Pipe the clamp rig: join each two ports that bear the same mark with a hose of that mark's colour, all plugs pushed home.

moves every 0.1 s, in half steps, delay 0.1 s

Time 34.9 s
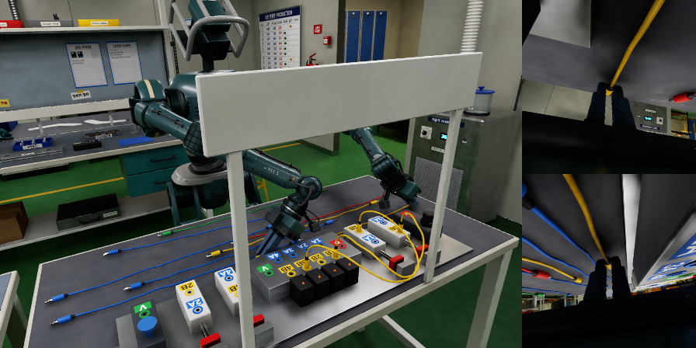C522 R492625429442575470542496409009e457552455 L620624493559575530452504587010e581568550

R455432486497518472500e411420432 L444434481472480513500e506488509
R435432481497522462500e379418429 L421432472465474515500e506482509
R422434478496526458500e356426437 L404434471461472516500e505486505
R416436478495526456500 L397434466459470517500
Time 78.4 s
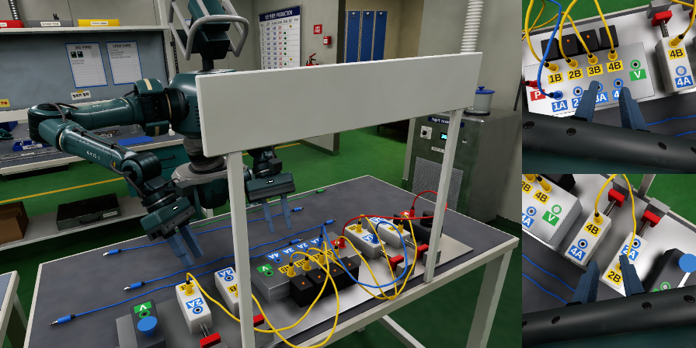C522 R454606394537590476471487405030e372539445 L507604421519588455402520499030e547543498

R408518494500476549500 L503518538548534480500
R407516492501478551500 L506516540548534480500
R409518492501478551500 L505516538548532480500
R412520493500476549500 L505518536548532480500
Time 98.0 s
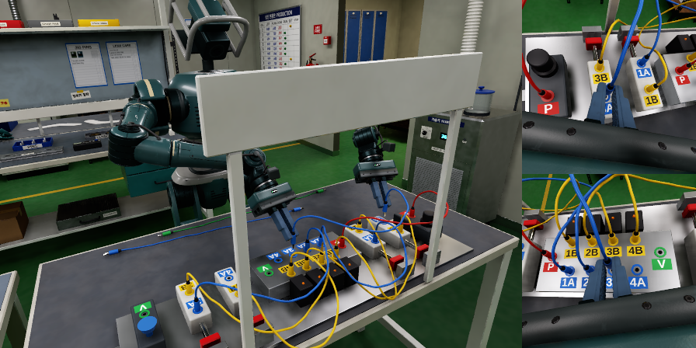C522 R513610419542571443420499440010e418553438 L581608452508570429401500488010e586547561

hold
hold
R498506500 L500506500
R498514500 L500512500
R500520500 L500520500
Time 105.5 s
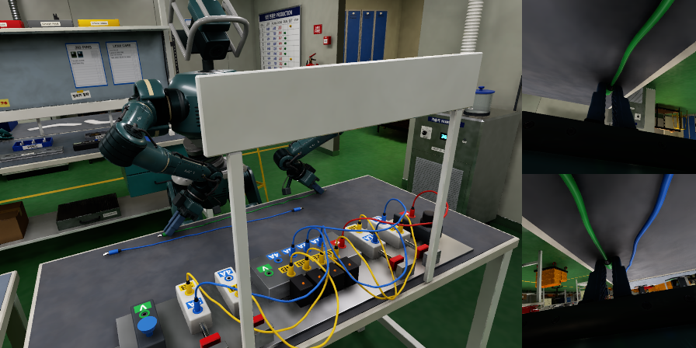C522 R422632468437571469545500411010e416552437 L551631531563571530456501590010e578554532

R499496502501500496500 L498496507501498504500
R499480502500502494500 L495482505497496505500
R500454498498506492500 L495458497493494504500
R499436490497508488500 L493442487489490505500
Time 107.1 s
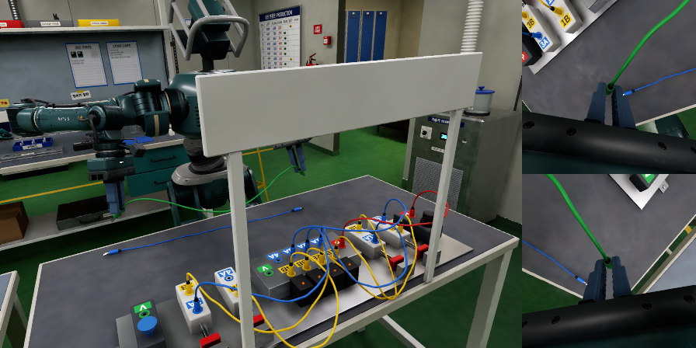C522 R410587417510596474473477406010e341541471 L524587473522594476407528524010e574531526

R499462397492530452500 L463464371453466520500
R507470397496528458500 L467470370459468519500
R518482399498526466500 L475482368467472517500
R528490400499524471500 L481492367473474515500
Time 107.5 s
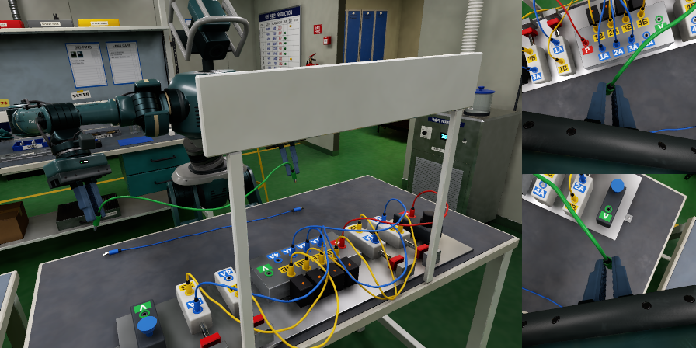C522 R411580392534587465446487417010e343540469 L516580442518586453402515491010e567532515

R537496402502522475500e545464449 L485498366477474516500e446516441
R542500405503520479500 L483502368481476515500e437516439
R551510417504518484500 L480512373486480512500e429522439
R564528434508516490500 L475526383492484510500e419526440
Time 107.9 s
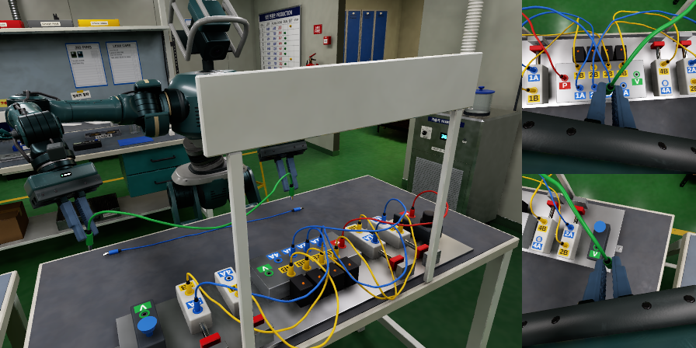C522 R421581373541583462434498425010e354533458 L511581415517583446404502474010e553536502

R572550459505510495500 L467548401496490507500
R573570486501504498500 L459568426497496503500
R557582513494500493500 L456582457489500497500
R540586527488500486500 L461588483480502493500
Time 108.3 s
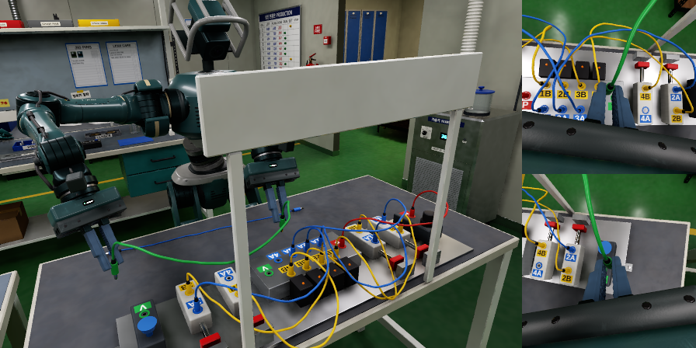C522 R433596371543580459431500427010e364534450 L503595401517580442405499470010e538544493

R519582528485500483500 L469584500477502491500
R512570524485500483500e484524508 L477572506480502493500e496536501
R504550516489500488500e487518507 L485552508486500495500
R502530510494500493500 L493532506491500496500
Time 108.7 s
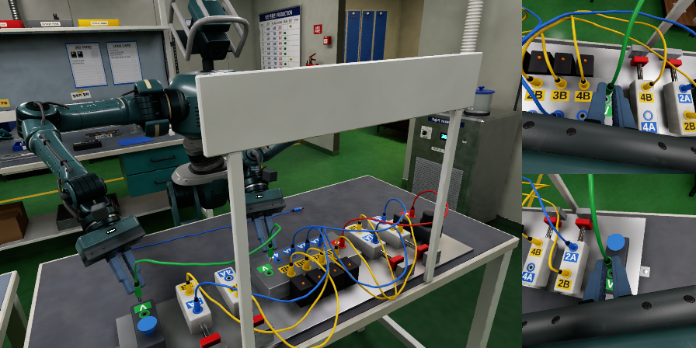C522 R436609375551571452431501428010e360540452 L499608402521571432405499470010e536552493

R499514504 L499514502
R500504502
hold
L500500500
L500502500
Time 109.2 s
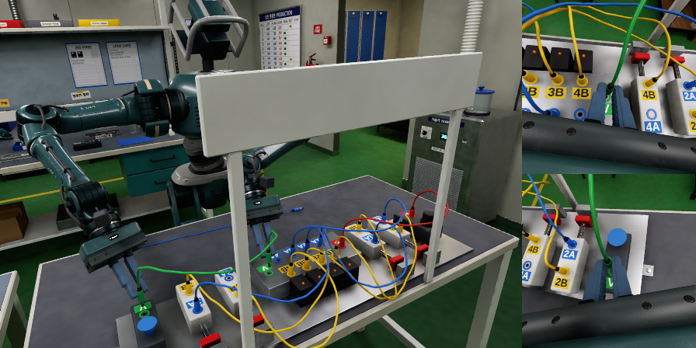C522 R436610375551571452431501428010e360541452 L499609402521570432404500470010e536553493

R500506500 L500506500
R498514500 L500512502
R498522500 L499518502
R498524500 L498522500
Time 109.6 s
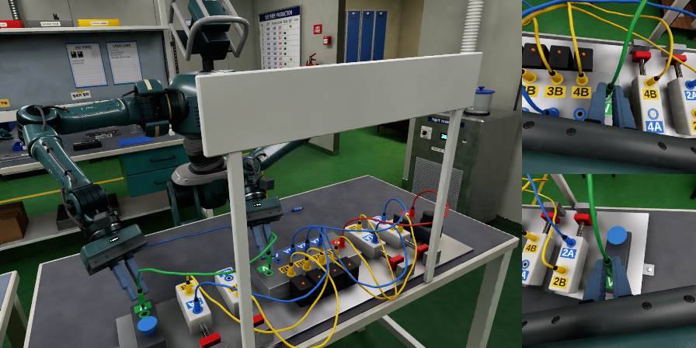C522 R435613375551571452431501428010e360542451 L498612402521570432404500470010e536555493

R500526500 L500522500
R500522500 L502520500
R500514500 L500512500
hold
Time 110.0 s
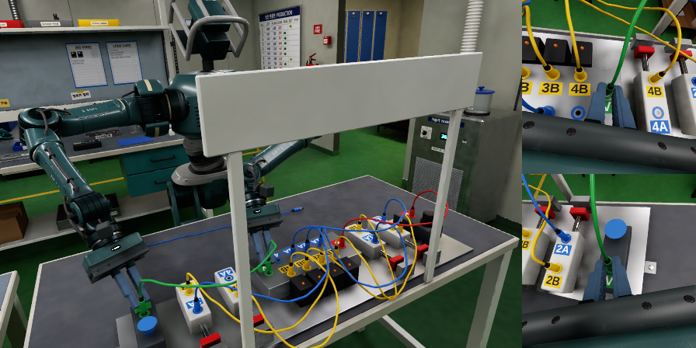C522 R435616376552571452431501428010e361543451 L498615402521570431404499471010e535557493

R500506500500500500500
hold
hold
L502506500
R500514500 L500514502
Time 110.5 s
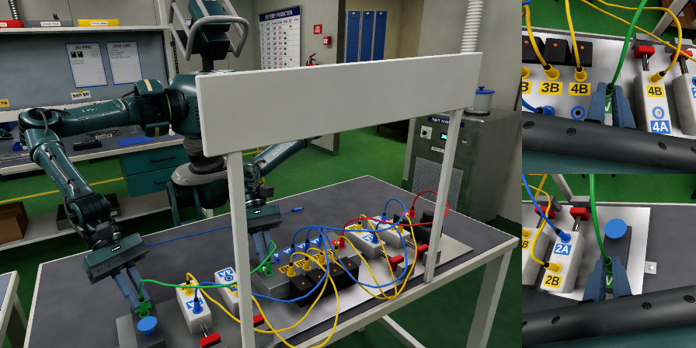C522 R435616376552570451431501428010e361543451 L498615402521569431404500471010e535557493

R498524500 L500524502
R498528500 L500526502
R498526500 L500526502
R498532500 L500530502
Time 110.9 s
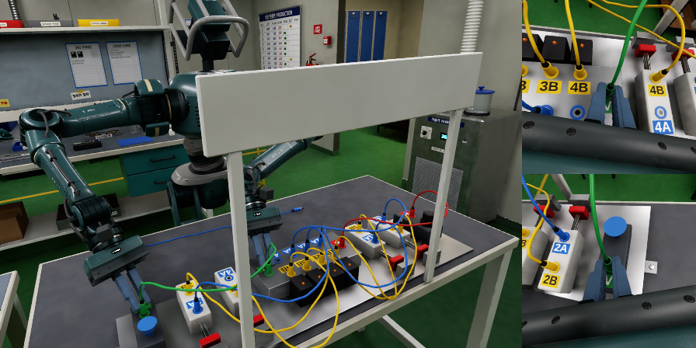C522 R435618376553569450431501428010e361544451 L498617402521568430404499470010e535559494

R498536500 L500532502
R498536500 L500534502
R498540500 L500540502
hold
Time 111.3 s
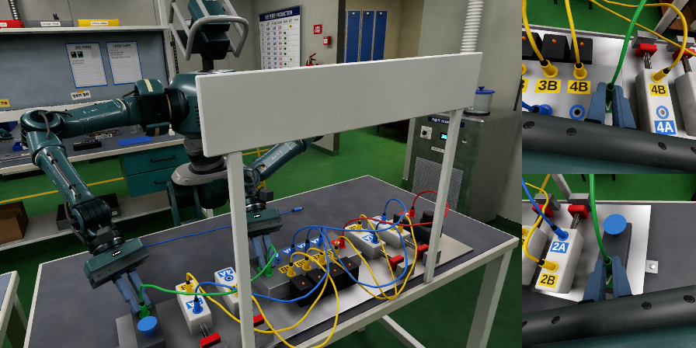C522 R435619376553568449431500428010e362545450 L498617402522567429405499470010e534560494

hold
R499522502 L499520502
R499508502508498506513e495504505 L499504502511500503513
R499504502e497506503 L499500502509500502500
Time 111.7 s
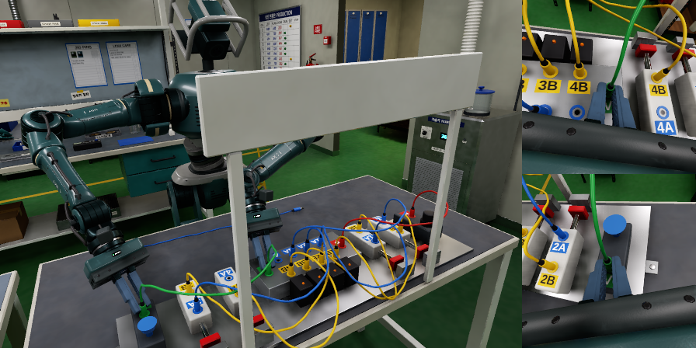C522 R435619376553569450431501428010e361545451 L498618402522568430405500470010e535560494

R499504502503500503500e500504500
hold
R498498500 L500498502
R495494503 L500494506
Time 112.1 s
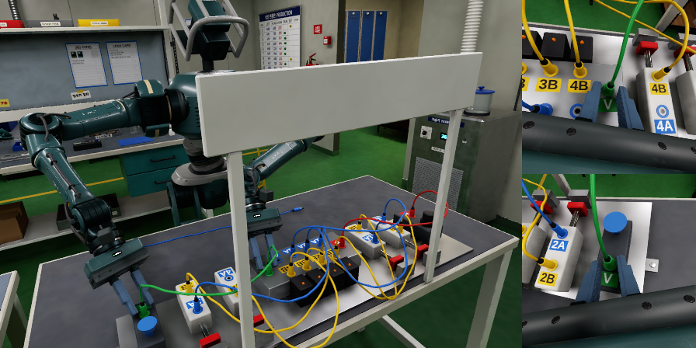C522 R435619376552570452431501427023e361546451 L498617402521570432404500470023e535559494

R490486509 L497486513
R480470519501498504500 L492470527502502500500
R470456528502496508500 L487458540507506496500
R461448541502492516500 L487448555515512492500e526450504
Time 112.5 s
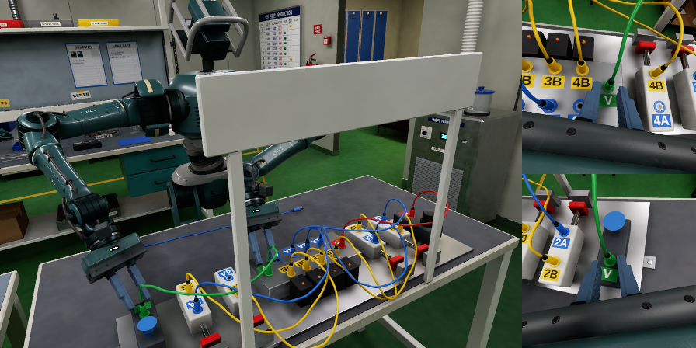C522 R431613380550572453432499427023e355544455 L497612408520571433404502472023e539555494

R455446551504486524507 L490446566524518488507
R455462561506480533500 L499462579533524483500
R460484570508476541500 L509484586541530481500
R463504575508474548500 L519504592544534479500
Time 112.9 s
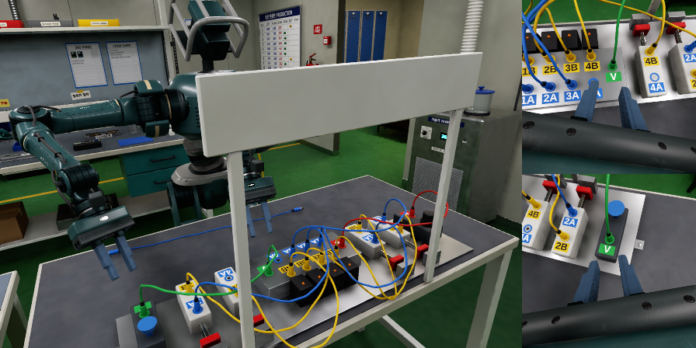C522 R422605392538584462444488418030e347543463 L496603424519582446402516491030e545545497

R464514579508472549500e494490510 L524514597548536478500
R465518581510472549500 L527518598547536476500
R464518579510472549500 L529520598547536476500
R462520580509472551500 L529520600549536475500
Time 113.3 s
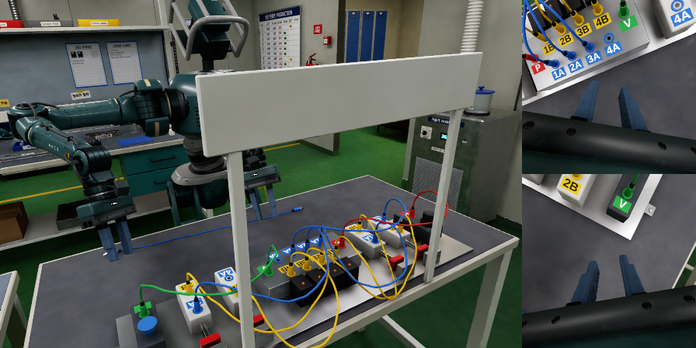C522 R416608407516594471465479409030e346541465 L501606442522592467406529520030e551540500

R464518579509472551500 L529518598550536477500e508484506
R464520577509472551500 L528518596550536477500
R465524575508474549500 L530522594547536476500
R466530570510474549500 L529530592547536476500
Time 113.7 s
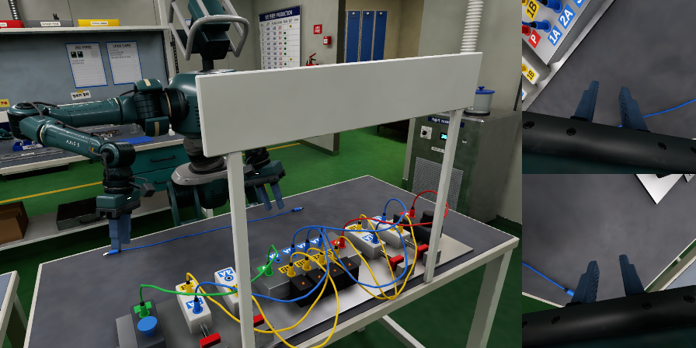C522 R407612426482596478496477403030e348541462 L508610465534594495424531558030e552538501

R468532568510472549500 L528534588547536476500
R469534566509472551500 L528534586548536478500
R469536564508474549500 L527534584548536478500
R470534561508474548500 L528532578546534478500
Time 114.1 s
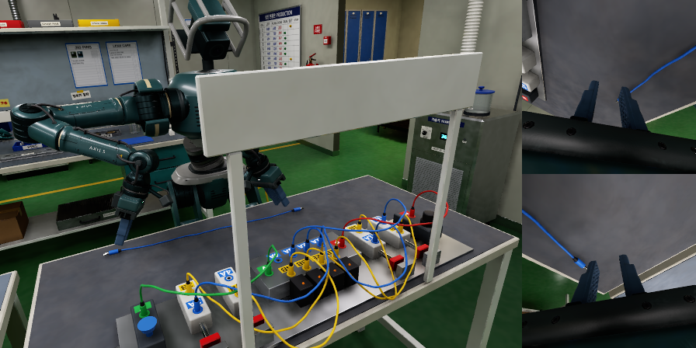C522 R401618438456587478520485403030e358542454 L513616481549586513445519581030e550542499

R473530556509476543500 L524530570542530479500e471518483
R482522542506482532500 L518522553531524484500e473502484
R488514528503488522500 L513514536520516489500e474492486
R493506514 L506506517509508496500e483490492
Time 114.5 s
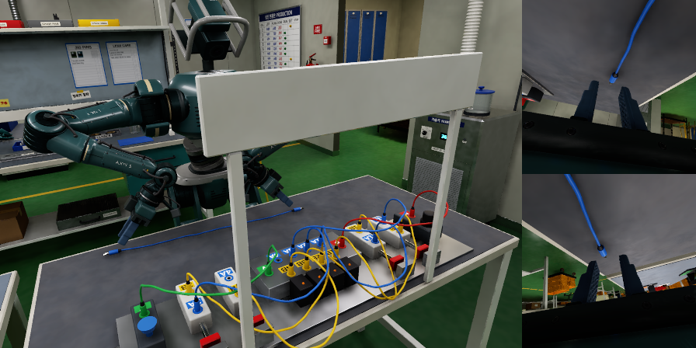C522 R396624449437573473538499408030e369546446 L518622495565573523466501594030e544543496

L501502506504502499500e491496496
hold
hold
R493506498500500502491 L509506502500498500491
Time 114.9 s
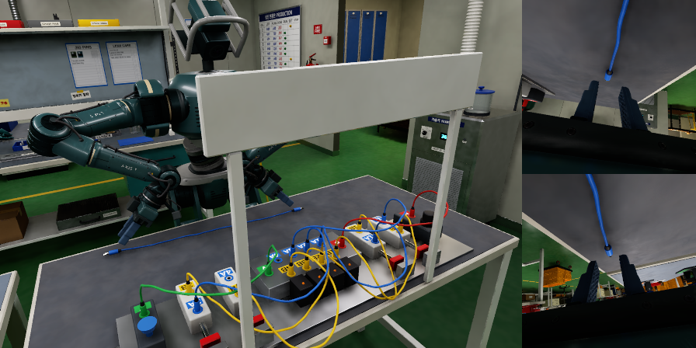C522 R396625450436572473539499408030e369546446 L518623495566572524467499594030e543542496

R486514493500502502500 L517514504
R477520489502504500500 L524524506498496500500
R474524488502504500500 L527528508498496500500
R482526492 L522528507
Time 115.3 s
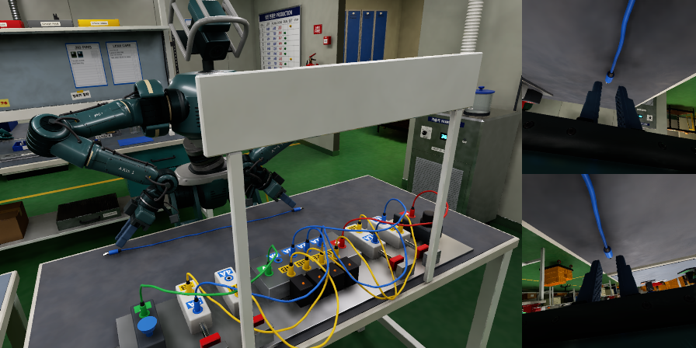C522 R391628448435572475537501407021e366547448 L523627497565572525464500593021e547545497

R491524496e495514503 L514526505500498500500
R495520497e495520505 L504520501
R498514499e497514503 L500514500
R500508500e500512502 L500508500
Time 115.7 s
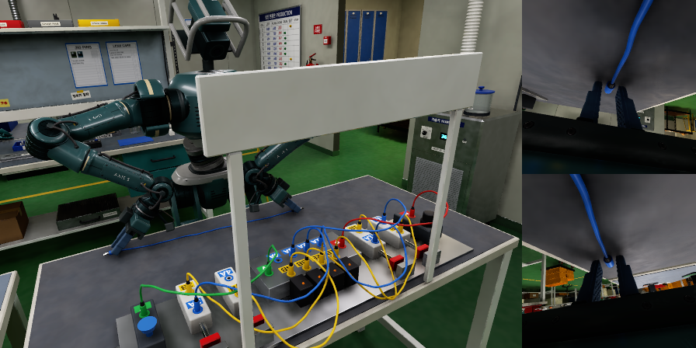C522 R390632447435572475537501407021e365550448 L525631497565572525464500593021e547547498

Re500504500
R500506500502502500479 L500506500500500502479
hold
hold
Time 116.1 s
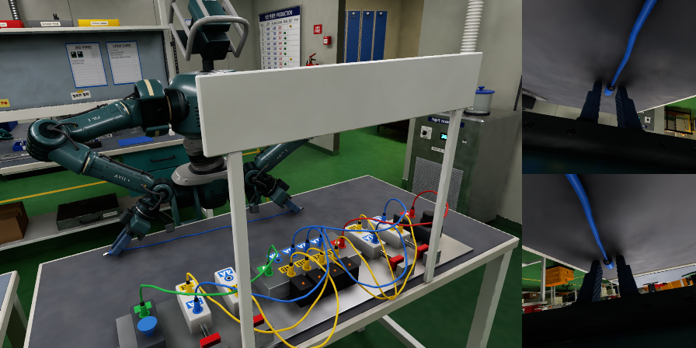C522 R390632447434571475536500407017e366550448 L525631497565572525464501593017e547547498

hold
hold
hold
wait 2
R499494504501500498500 L499494502
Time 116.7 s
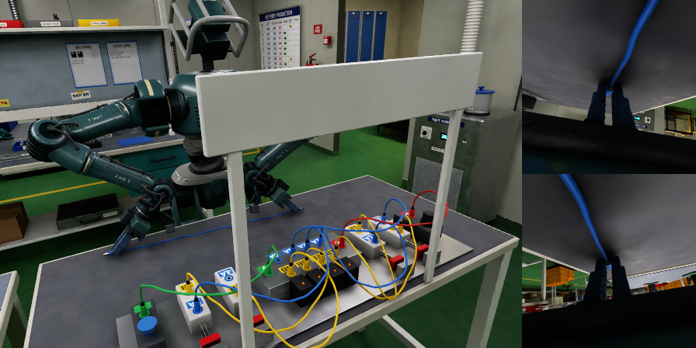C522 R390632447435571475536500407009e366550448 L525631497565572525464500593010e547547498

R499480504500502494500 L499480502497498503500
R504456499499504490500 L500456498491492504500
R509436494499506486500 L500438494485488506500
R517428479499510478500 L502428483478482510500
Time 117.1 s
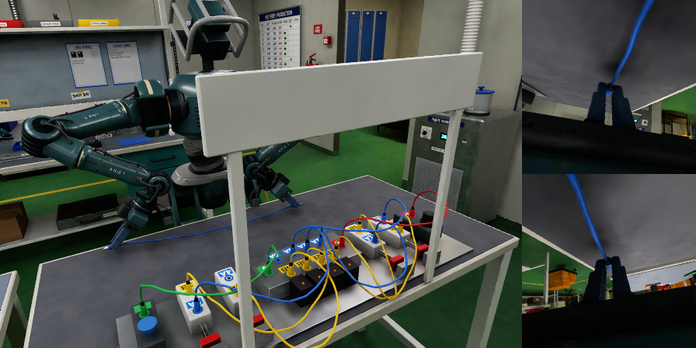C522 R391624447439576477533498406010e359547453 L524623496561575523459505591010e551541500

R525428467498514468500 L504426476470476514500
R534428454498518459500 L506428467462470520500e551436553
R540428447497520455500 L509428461456466521500e552444561
R543430442496520451500 L510428456454464522500e552452567
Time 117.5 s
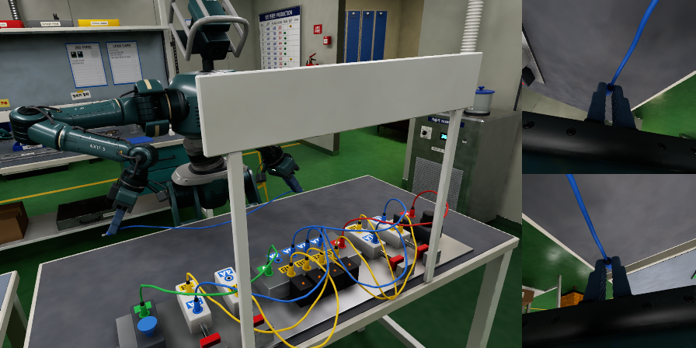C522 R398608438460590482519489403010e348542462 L525607490547588513440521577010e562528511

R543432442498520451500 L509432454454464522500e548466566
R545436441498520451500 L510436448454466522500e540476562
R547442441496522451500 L511442444454466522500e535484557
R547452443496522451500 L511452437454464522500
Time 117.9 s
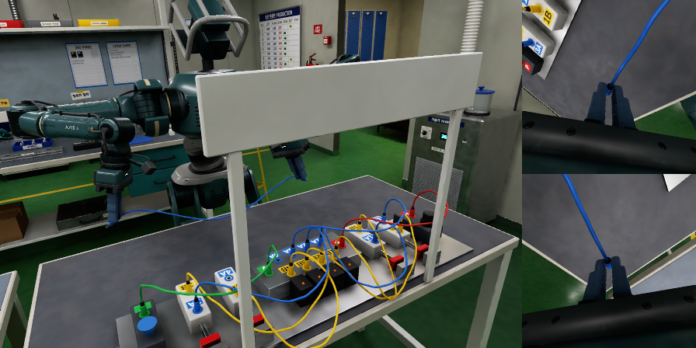C522 R409593423496598483496483402010e345541467 L528592478529595488416531545010e571522524

R550458444496520451500 L512458433454464522500
R552460444496520451500 L513460431454466522500
R553460441496520451500 L513460429454466522500
R559466438499522455500 L513464422456464521500
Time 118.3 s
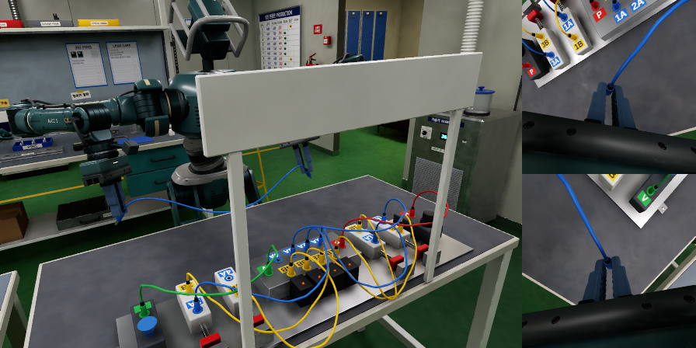C522 R420584411527594479475486404010e344540467 L530583463520591463404526511010e575524531

R565474432500522459500 L513472412460464522500e501508498
R579482420501522463500e539482459 L513482398465464523500e492512477
R588490416502520468500e554478445 L511490388471464524500e481518457
R596502424504518476500e567480440 L500502385479468522500e471520441
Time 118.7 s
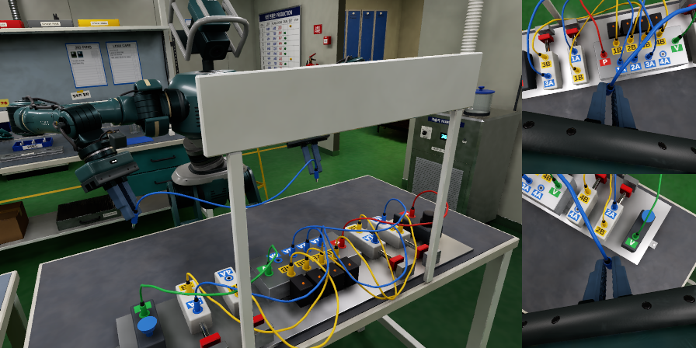C522 R434581396545586475460495409010e352537459 L533579444517584448402510484010e574526527

R603516441504516483500e576488440 L484512388486476518500
R608530469504510493500e579490445 L460526399495484512500
R608542495504504501500 L438540410501492506500
R601554518500502502500 L424552426500498502500
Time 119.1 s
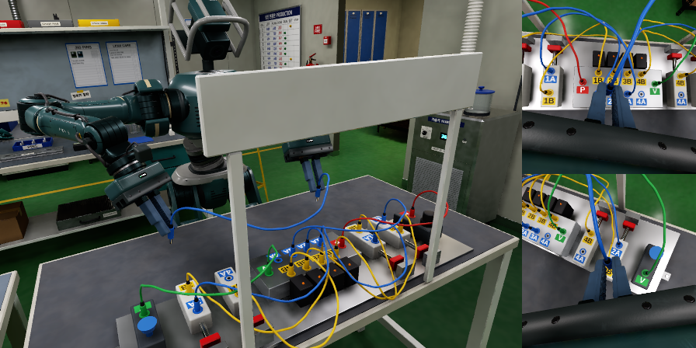C522 R459588389549583474452501412010e369535447 L524586420516583447405499470010e562531510

R588562531497502497500 L418560444493502498500
R572568542493500487500 L421566466486502495500e442534451
R554570544489500482500 L427570481480502493500
R534568537489500480500e500526498 L445568493480502493500
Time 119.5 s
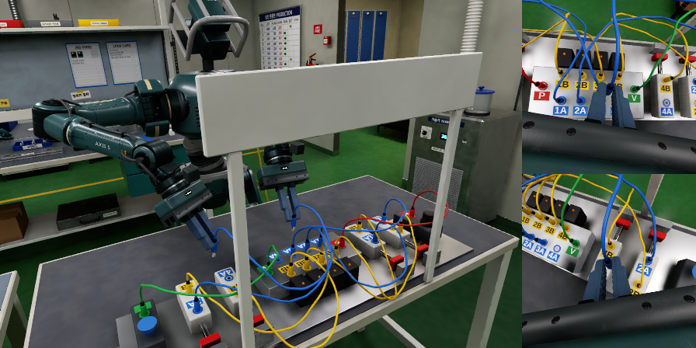C522 R473602397556577469452500413010e376539443 L508600413519576438405499470010e550539500

R521560528489500482500 L461560502482502494500
R508544516493498487500 L480544503487500497500
R502528510496498493500 L490530502491500498500
R499514502499500496500
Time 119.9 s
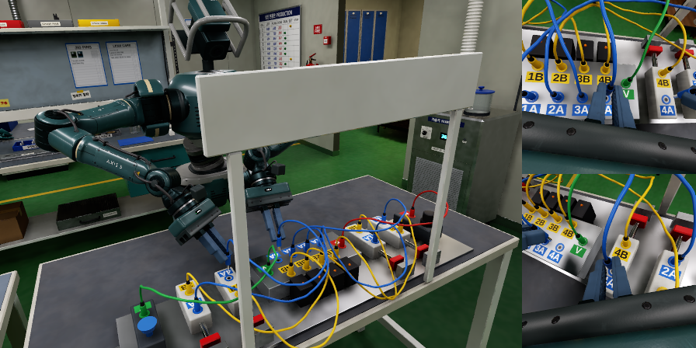C522 R475610400562571467452500412010e375544443 L505608413520570432405499470010e547546498

R500504500
L500500500
hold
hold
